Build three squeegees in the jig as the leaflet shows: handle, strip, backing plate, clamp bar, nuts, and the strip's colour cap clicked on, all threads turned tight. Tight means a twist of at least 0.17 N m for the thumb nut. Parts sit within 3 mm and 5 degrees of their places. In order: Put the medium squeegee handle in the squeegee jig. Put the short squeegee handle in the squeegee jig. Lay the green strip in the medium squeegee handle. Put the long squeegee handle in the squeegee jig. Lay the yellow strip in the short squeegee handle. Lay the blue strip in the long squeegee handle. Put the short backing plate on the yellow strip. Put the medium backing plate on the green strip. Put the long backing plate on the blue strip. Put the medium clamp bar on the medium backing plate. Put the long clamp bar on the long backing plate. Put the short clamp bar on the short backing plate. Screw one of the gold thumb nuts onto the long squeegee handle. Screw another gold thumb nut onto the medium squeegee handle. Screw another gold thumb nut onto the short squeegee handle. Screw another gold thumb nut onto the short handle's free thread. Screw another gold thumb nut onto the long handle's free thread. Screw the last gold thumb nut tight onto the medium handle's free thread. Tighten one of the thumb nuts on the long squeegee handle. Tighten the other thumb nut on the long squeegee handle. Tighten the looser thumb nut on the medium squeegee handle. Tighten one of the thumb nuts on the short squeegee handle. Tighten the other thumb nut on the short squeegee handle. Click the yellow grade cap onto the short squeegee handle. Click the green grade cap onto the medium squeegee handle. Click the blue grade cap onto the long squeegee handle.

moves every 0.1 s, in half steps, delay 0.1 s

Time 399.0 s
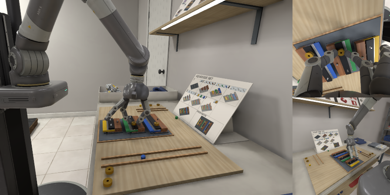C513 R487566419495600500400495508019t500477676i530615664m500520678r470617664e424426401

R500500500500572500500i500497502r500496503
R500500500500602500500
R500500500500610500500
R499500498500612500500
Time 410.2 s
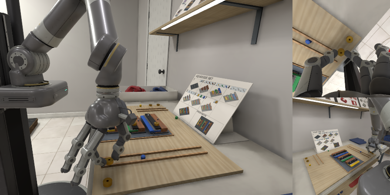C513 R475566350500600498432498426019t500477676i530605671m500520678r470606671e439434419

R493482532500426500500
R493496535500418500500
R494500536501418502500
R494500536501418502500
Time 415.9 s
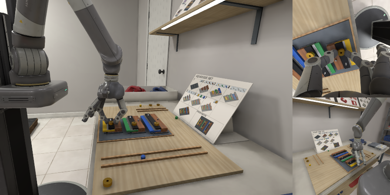C513 R462566417498600500401498510019t500477676i530610669m500520678r470609669e407416403

R502500499501610502500
R500500497501612502500
R500500497501612502500
R499500498501610502500
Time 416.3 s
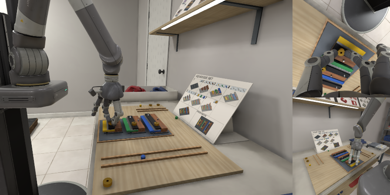C513 R462566417498600503437496578019t500478676i530610669m500520678r470609669e408416407

R499500498501608502500
R499500498500608500500
R499500498500604500500
R498500501500602500500
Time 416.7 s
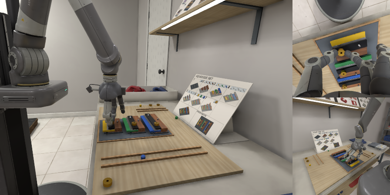C513 R462566416500600505517495598019t500478676i530610669m500520678r470609668e407414412

R498502501500600500500
R498500501500596500500
R498500501500594500500
R498500501500594500500
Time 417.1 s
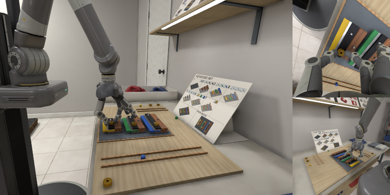C513 R462566416504600503581495558019t500478676i530610669m500520678r470609668e406413417

R498500501500594500500
R498500501500592500500
R498500501500592500500
R498500501500594500500
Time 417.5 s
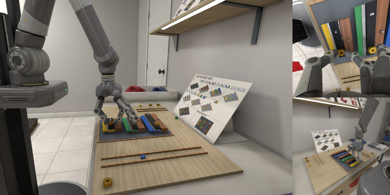C513 R461566417505600500599495489019t500478676i530610669m500520678r470609668e406413422

R498500501500594500500
R500500503500596500500
R501500502500600500500
R501500502498602501500
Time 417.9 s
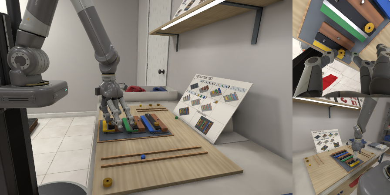C513 R461566417504600497566495425019t500478676i530610669m500520678r470609668e406413428

R501500502498604501500
R501500502500606500500
R501500502500608500500
R500500500500608500500
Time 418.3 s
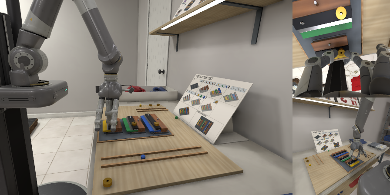C513 R461566417500600495492495400019t500478676i530610669m500520678r470609668e409415434

R501500502499610498500
R500500500500610500500
R502500499500612500500
R502500499500610500500
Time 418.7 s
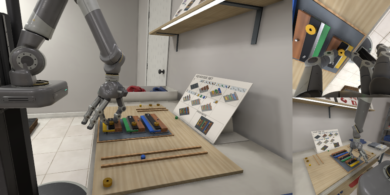C513 R461566417496600497420495441019t500478676i530610669m500520678r470609668e411416440

R502500499500610500500
R502500499500610500500e509510526
R502500499500610500500
R499500498500606500500
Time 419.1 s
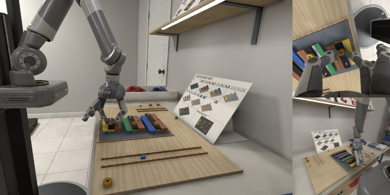C513 R462566417495600501403495523019t500478676i530610669m500520678r470609668e413419446

R499502498500584500500e508518541
R499502498500562500500e513530565
R499500498498552501500e515548593
R497500500498550501500e519566608
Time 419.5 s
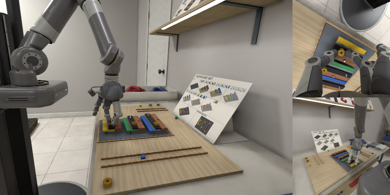C513 R462566417497600504438495578019t500478676i530610669m500520678r470609668e414423457

R500500500500534500500e515554578
hold
hold
R500500500500500500500
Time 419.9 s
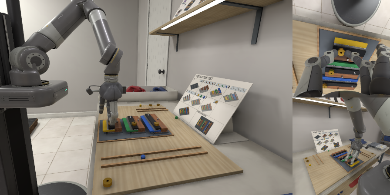C513 R462566417498600504460495591019t500478676i530609669m500520678r470609668e417433473

R500500500
R499500498500502500500t500503499i500501499m500495498r500501499
Rt500501499m500498499
Rt500499500i500500501m500501500r500500501
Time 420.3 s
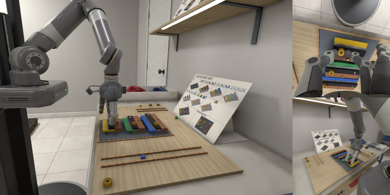C513 R462566417498600504460495592019t500478676i530610669m500520678r470609668e417433473

R500500500t500498500m500502500r500500501
Rt500497500i500499501m500503500
Rt500496500m500504500r500501499
Rt500496500i500505496m500504500r500505496
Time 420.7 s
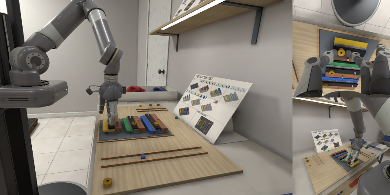C513 R462566417498600504461495592023t500476676i530610669m500522678r470610669e417433473

Ri500509493r500507495
Ri500511491r500515488
Ri500510492
Ri500507494r500509493
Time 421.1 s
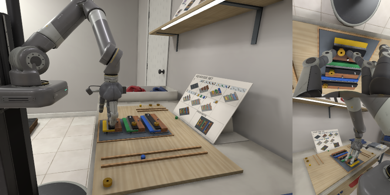C513 R462566417498600504461495592030t500473676i530617663m500526679r470614666e417433473

hold
Ri500502498r500505496
hold
hold
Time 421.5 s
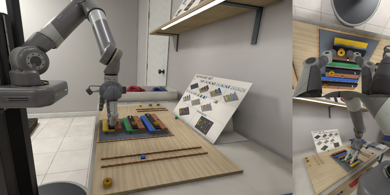C513 R462566417498600504461495592031t500472676i530624657m500526679r470624658e417433473

R500500500500452500500
R500500500500404500500r500502498
R499500498502388499500
R500500500500388500500
